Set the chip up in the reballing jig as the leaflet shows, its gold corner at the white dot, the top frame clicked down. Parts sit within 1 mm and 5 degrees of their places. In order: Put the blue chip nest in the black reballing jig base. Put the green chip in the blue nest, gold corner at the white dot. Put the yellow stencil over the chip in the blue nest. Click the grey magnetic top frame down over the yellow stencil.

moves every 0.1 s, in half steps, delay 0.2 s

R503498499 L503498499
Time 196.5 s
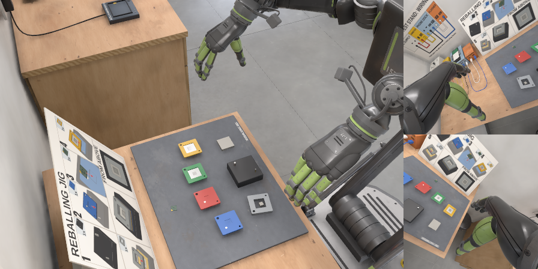C548 R507676469500600500410500457096t515488623i521606624m504606625r487607622l472604602e541666545 L548666372499600500590500543096t515512623i521394624m504394625r487393622l472396602e622650334

hold
Ri501500500r500489501l500498501
Ri502500500m501500500r500458494l502476507
Rm502500500r502436467l506446496
Rm502500500r503448447l507438468
Ri501500500r502475456l504461454
Rl502488462
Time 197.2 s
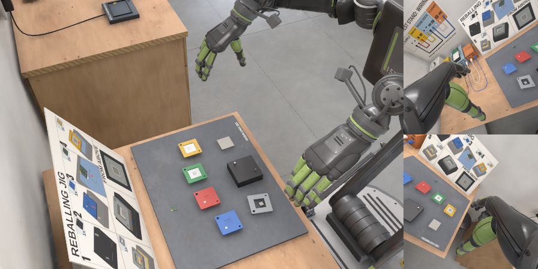C548 R507676469500600500410500457096t515488623i522605624m504606625r487579621l473590608e541666545 L548666372499600500590500543096t515512623i521394624m504394625r487393622l472396602e622650334

hold
Rt500501500i500499500m500499500r500501495l501501494
R503504488t500512501i500485501m500488500l500500498
R502514466i500485501
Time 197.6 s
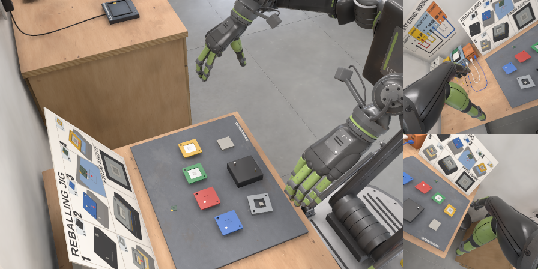C548 R507676469500600500410500457096t515488623i524605624m506606625r490539571l479539562e541666545 L548666372499600500590500543096t515512623i521394624m504394625r487393622l472396602e622650334

R503528443t500515501i500487500m500488500
R502538421500502500500t500506500i500496500m500495500
R503544408t500506500i500497500m500495500
R504544403501502503500t500502500i500499500m501500500
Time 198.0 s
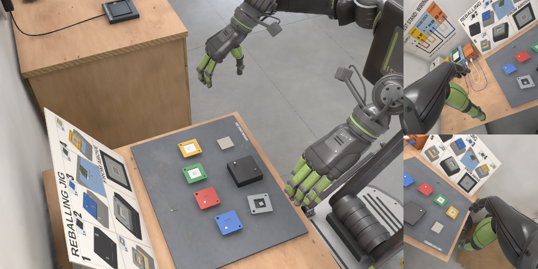C548 R507678464500600500410500457080t515499624i524591625m506596625r490540567l478539560e539668540 L548666372499600500590500543096t515512623i521394624m504394625r487393622l472396602e622650334

R504544403501504503500t500508500i500496500m500497500r500500499l501500499
R504544406t500501500i500499500m500499500l501500500
R504544406t500506500i500497500m500496500r500500499l500500499e494526419
R504546406499502502500t500497500i500502500m500498500l500500501e499526415
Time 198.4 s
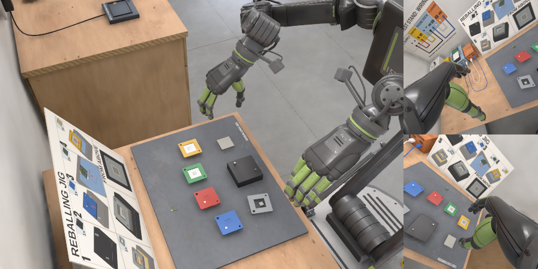C548 R508689442500600500409500459068t515506624i523587625m506591625r490540566l479539560e534673522 L548666372500600500590500543096t515512623i521394624m504394625r487393622l472396602e622650334

R503546405e504520415
R503546405499502502500i500502500e508516415
R503544405e512514416
R504546406499502502500
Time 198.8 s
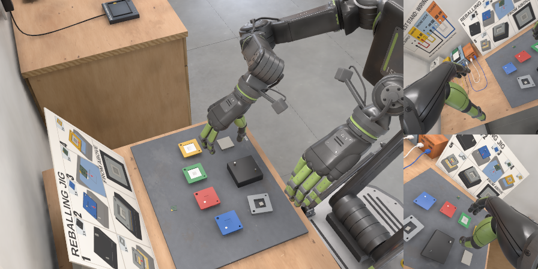C548 R508698424500600500409500460064t515508624i523586625m506588625r490540566l479539559e533677504 L548666372499600500590500543096t515512623i521394624m504394625r487393622l472396602e622650334

R503546408e516496418
R502548409497502501500e513476423
R500552425497502501500e510468438
R500558448e512482451
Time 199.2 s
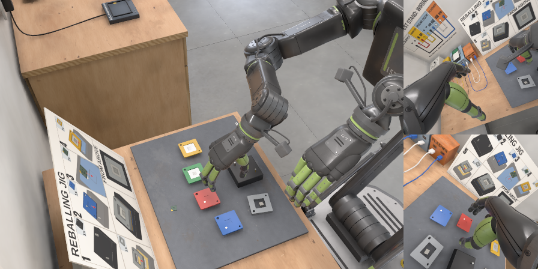C548 R509710400500600501408500461067t515506624i524588625m506588625r490540566l479539560e536678485 L548666371499600500590500543096t515512623i521394624m504394625r487393622l472396602e622650334

R498554473499502502500
R499544490
R500528500e503504495
hold
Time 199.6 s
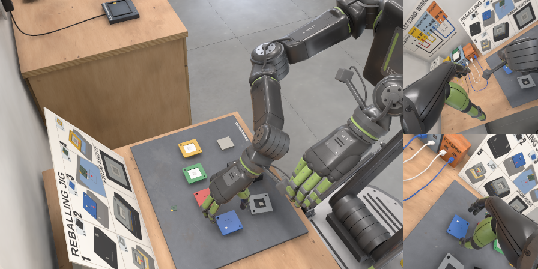C548 R509722387499600501408500462067t515506624i524588625m506588625r490540566l479539560e539675475 L548666371499600500590500543096t515512623i521394624m504394625r487393622l472396602e622649334

R500500504
hold
hold
hold
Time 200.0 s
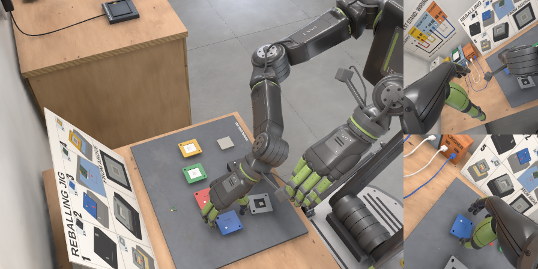C548 R509726387499600500407499462067t515506624i524588625m506588625r490540566l479539560e539675474 L548666371499600500590500543096t515512623i521394624m504394625r487393622l472396602e622649334

hold
R502496504
R502494504
R502494504
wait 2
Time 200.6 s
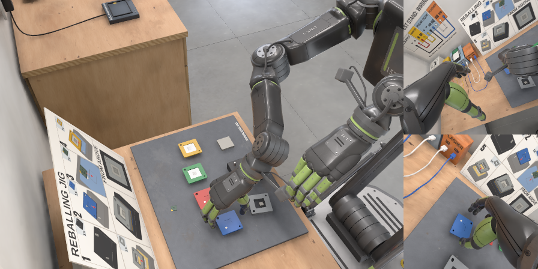C548 R509726387499600500408499462067t515506624i524588625m506588625r490540566l479539560e539675475 L548666371499600500590500543096t515512623i521394624m504394625r487393622l472396602e622649334

R501500503
R503514502498500499500
R505526503
R505528503
R503522502
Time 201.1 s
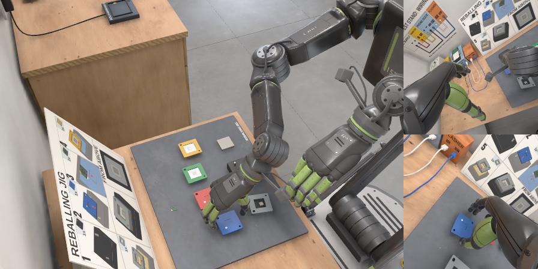C548 R509728387499600500408499462067t515506624i524588625m506588625r490540566l479539560e539676475 L548666371499600500590500543096t515512623i521394624m504394625r487393622l472396602e622649334

R503512502498500499500
hold
hold
Rt500506500i500494500m500494500
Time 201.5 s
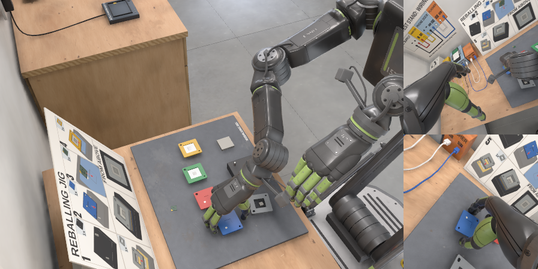C548 R510732387500600499408500462067t515506624i524588625m506588625r490540566l479539560e540678475 L548666371499600500590500543096t515512623i521394624m504394625r487393622l472396602e622649334

Rt500502500i500499500m500499500
Rt500507500i500497500m500497500r500500499l500500499
Ri500495500m500495500r500500501
Ri500495500m500495500
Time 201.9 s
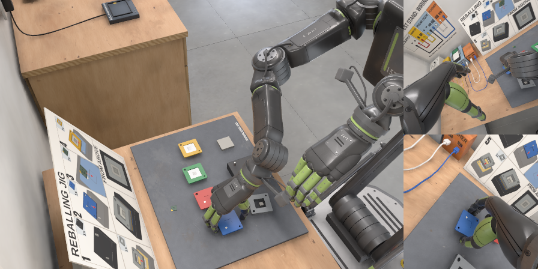C548 R510732387500600499408500462061t515509624i524585625m506585625r490540566l479539560e540678475 L548666371499600500590500543096t515512623i521394624m504394625r487393622l472396602e622649334

Rt500504500i500495500m500495500r500500501
Rt500501500i500499500m500499500
Rt500505500i500498500m500498500r500500499
Rt501510499i500496500m500496499r500500497l501501498
Rt501512499i500495500m500495499
Rr500500497l501501497
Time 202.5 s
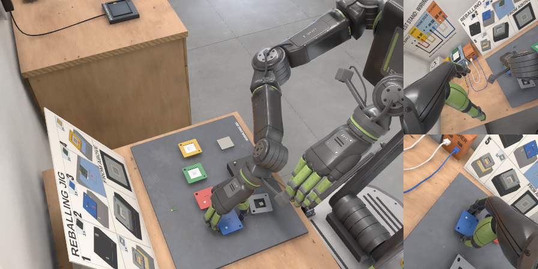C548 R510732387500600499407500462054t515512625i524581625m506581626r490540566l478539559e540678475 L548666371499600500590500543096t515512623i521394624m504394625r487393622l472396602e622649334

Rt500512499i499493499m500493499r500500497
Rl500500498
Rr500500497l500500498
Rl500500498
R501494503r500501497l500501498
R501474503
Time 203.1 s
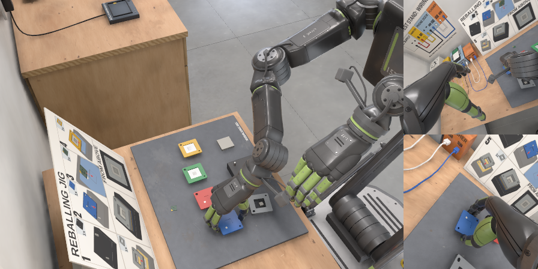C548 R510732387500600499407500462051t515513625i523580625m506580625r490540561l479540555e540678475 L548666371499600500590500543096t515512623i521394624m504394625r487393622l472396602e622649334

R502452508r500501497l500501498
R512440533
R521444565
R525464589r500501499l500500499
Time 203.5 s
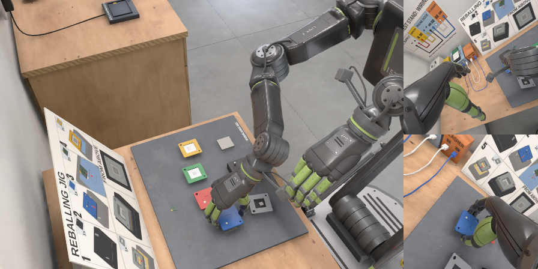C548 R510726388500600499408500462051t515513625i523580625m506580625r490541558l478541552e539676476 L548666371499600500590500543096t515512623i521394624m504394625r487393622l472396602e622649334

R529484601
R533498606e488512594
R532502603r499502499e496514594
R530504592
